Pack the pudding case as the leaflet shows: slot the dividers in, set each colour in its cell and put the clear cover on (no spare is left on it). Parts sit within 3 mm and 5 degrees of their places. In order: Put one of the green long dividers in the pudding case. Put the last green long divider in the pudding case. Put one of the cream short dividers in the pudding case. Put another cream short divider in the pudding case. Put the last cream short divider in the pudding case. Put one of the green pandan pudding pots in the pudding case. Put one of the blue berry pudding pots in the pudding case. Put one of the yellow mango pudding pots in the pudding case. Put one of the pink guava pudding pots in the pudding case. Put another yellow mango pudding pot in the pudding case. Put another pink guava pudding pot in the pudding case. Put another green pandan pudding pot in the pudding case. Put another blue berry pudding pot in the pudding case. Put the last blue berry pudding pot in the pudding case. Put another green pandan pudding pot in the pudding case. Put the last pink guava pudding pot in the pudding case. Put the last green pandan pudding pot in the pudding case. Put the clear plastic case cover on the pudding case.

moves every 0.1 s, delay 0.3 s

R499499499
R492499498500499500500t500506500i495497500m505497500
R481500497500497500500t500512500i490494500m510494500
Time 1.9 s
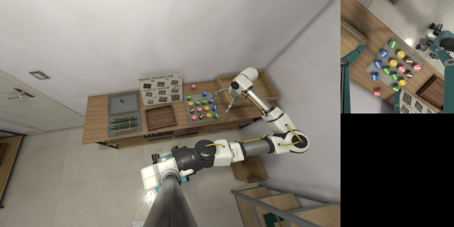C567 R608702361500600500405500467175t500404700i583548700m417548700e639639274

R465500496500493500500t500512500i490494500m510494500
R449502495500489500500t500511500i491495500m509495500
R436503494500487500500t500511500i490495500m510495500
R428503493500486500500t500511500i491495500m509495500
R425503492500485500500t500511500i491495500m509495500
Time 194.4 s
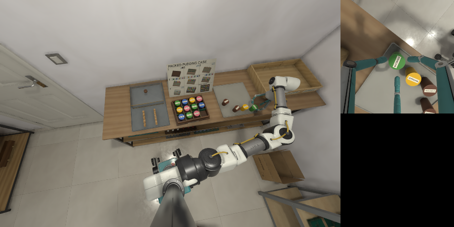C567 R685724364499600500404499473059t500464699i531518700m468518700e639652283

hold
R498507498
R498514498
R498520498
R498519498
R499513498
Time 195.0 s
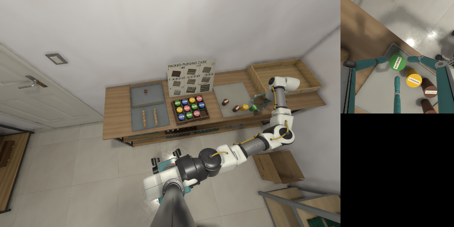C567 R686725364500600500404500473059t500464699i531518700m468518700e639652283

hold
hold
hold
hold
Rt500503500i498499500m502499500
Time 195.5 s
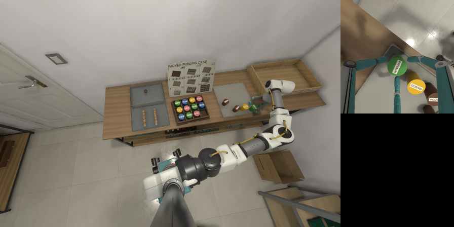C567 R686732364500600500404500473059t500464699i531518700m468518700e639652283

Rt500505500i496498500m504497500
Rt500505500i496498500m504497500
Rt500505500i496497500m505497500
Rt500502499i497498499m504498499
Rt500507499i491495498m509495498
Rt500511497i486492496m514492496
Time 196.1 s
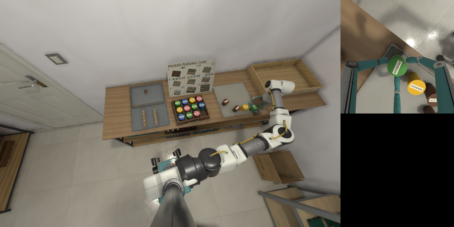C567 R686732364500600500404500473050t500469699i527516700m472516700e639652283

hold
R498497499
R498489499t500508499i488493497m511493497
R498478498i489493497
R497465498501500500500
R496457497t500507499i491494498m510494498
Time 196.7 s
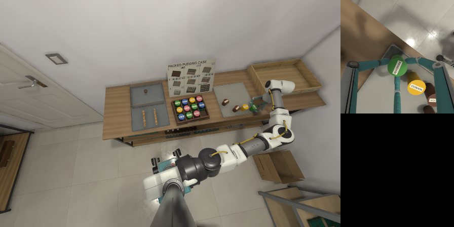C567 R686732364500600500404500473043t500473698i525514699m476514699e639652283

R493460497t500506499i492495498m508495498
R490468497t500505498i493496498m507496498
R492480498t500504499i494496499m505497499
Ri495497499
Rt500506499i493495498m507495498
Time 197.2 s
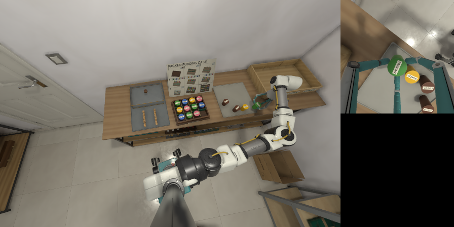C567 R684719364500600501404500473044t500472699i525514699m475514699e639651281

Ri492495498m508495498
R498498498
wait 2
R489494497500502500500
R477490496500506500500t500505499i493496498m507496498e503501494
R459489494500515500500
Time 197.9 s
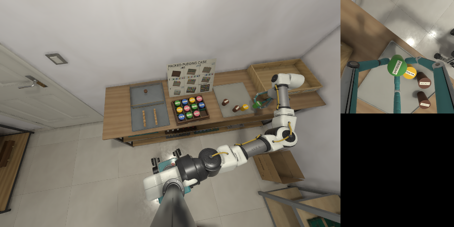C567 R683716364500600501404500473044t500472699i525514699m475514699e639650281

R444492493500523500500
R434496491500530500500
R427498491500533501500
R424498490500535501500
R424498490500535501500
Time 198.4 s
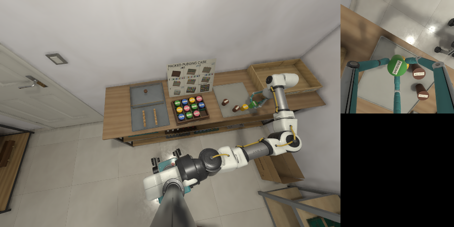C567 R670714363501600501401501490044t500472699i525514699m475514699e641649275

R424498490500536501500e501500494
R423499490500536501500
R424499490500536501500
R424499490500536501500
R424498490500536502500
